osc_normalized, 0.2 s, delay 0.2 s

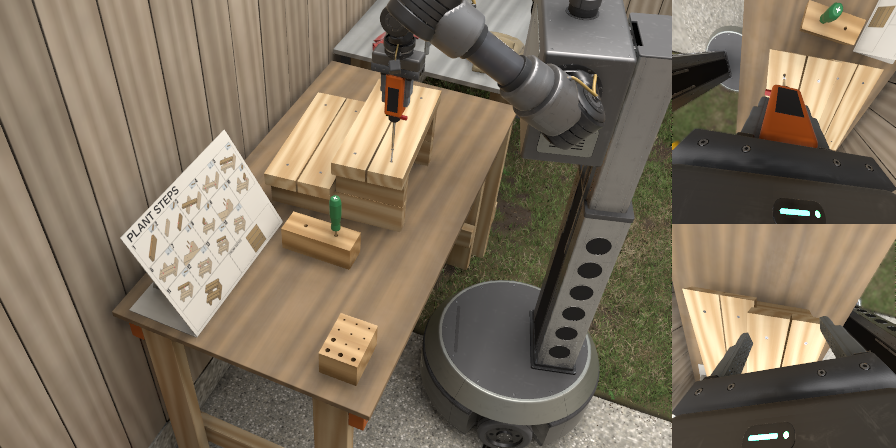R 428 -289 313, 0 0 -100, -97 -23 0, 95. L 423 76 400, -1 1 -100, 97 -23 -1, 42. Base. Camera 319 1454 1338, 13 -70 -70, -98 -17 0

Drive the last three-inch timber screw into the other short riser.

[0.000, 0.000, 0.000, 0.000, 0.000, 0.000, -0.72, 0.006, 0.013, 0.006, 0.000, 0.000, 0.000, 0.53, 0.000, 0.000, 0.000]
